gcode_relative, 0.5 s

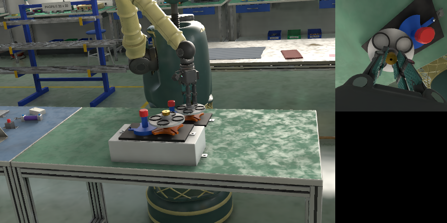R 589 -28 101, 0 1 -100, -97 -24 0, 25. Base. Camera 2404 -278 721, -94 7 -34, 11 99 -9

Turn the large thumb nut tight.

G91 G1 X0.0 Y0.0 Z0.0 A-0.1 B-0.2 C-11.4 S0.0
